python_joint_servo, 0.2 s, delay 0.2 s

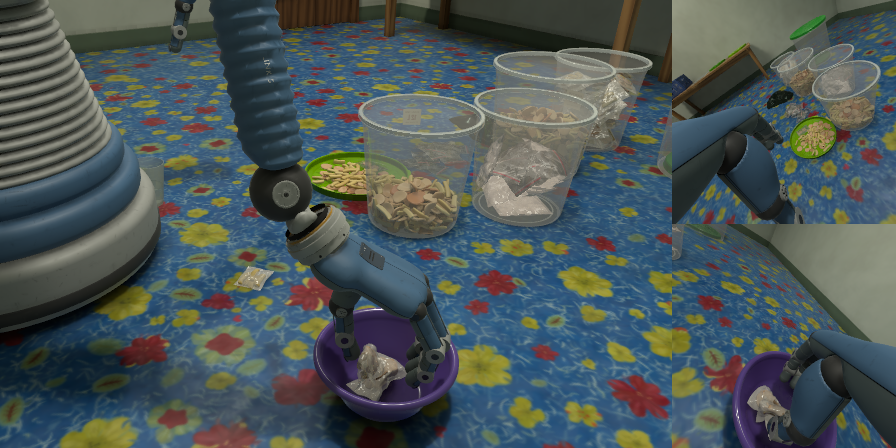R joints 41 29 5 38 -4 27 30, 415 -733 76, 1 -1 -100, 72 -69 2, 71, tips 26 26 198, 37 123 199, 7 123 200, -22 124 194. L joints 86 3 37 108 27 67 -39, 504 17 405, 0 0 -100, -100 0 0, 154, tips 26 17 196, 37 -167 198, 7 -168 200, -22 -169 194. Torso joints 68. Camera -36 -1237 679, 50 71 -49, 82 -57 1
right.servo_j([0.714, 0.499, 0.093, 0.659, -0.065, 0.479, 0.520])
right.gripper.move(0.071)
right.move_thumb(0.026, 0.026, 0.198)
right.move_index(0.037, 0.123, 0.199)
right.move_middle(0.007, 0.123, 0.200)
right.move_ring(-0.022, 0.124, 0.194)
left.servo_j([1.498, 0.051, 0.643, 1.889, 0.475, 1.177, -0.685])
left.gripper.move(0.154)
left.move_thumb(0.026, 0.017, 0.196)
left.move_index(0.037, -0.167, 0.198)
left.move_middle(0.007, -0.168, 0.200)
left.move_ring(-0.022, -0.169, 0.194)
torso.move(0.068)

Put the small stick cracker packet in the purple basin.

right.servo_j([1.005, 0.500, 0.020, 1.153, 0.002, 0.700, 0.406])
right.gripper.move(0.065)
right.move_thumb(0.026, 0.030, 0.198)
right.move_index(0.037, 0.122, 0.199)
right.move_middle(0.007, 0.121, 0.199)
right.move_ring(-0.022, 0.118, 0.194)
left.servo_j([1.499, 0.051, 0.643, 1.890, 0.474, 1.177, -0.684])
